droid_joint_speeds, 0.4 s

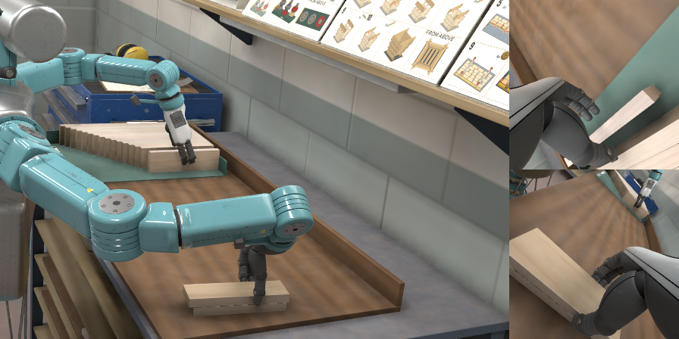R joints 77 71 -51 64 114 -99 -88, 477 -497 45, 0 0 -100, 13 99 0, 52, tips 16 14 124, 21 81 125, 4 81 125. L joints 110 45 -91 95 82 -75 -39, 600 249 75, 31 52 -80, -19 85 48, 54, tips 15 -11 125, 21 -80 125, 4 -80 126. Torso joints 202. Base. Camera -123 -1660 696, 42 85 -31, 90 -42 10

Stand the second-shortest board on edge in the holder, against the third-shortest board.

[0.23, 0.00, -0.08, 0.14, 0.14, -0.08, 0.24, 0.62, 0.002, 0.016, -0.007, 0.001, -0.016, -0.003, -0.001, -0.011, 0.000, 0.07, -0.36, -0.24, -0.12, -0.32, -0.40, 0.33, 0.35, 0.000, 0.000, 0.000, 0.000, -0.003, 0.000, 0.000, 0.000, 0.000, 0.002, 0.000, 0.000, 0.000]
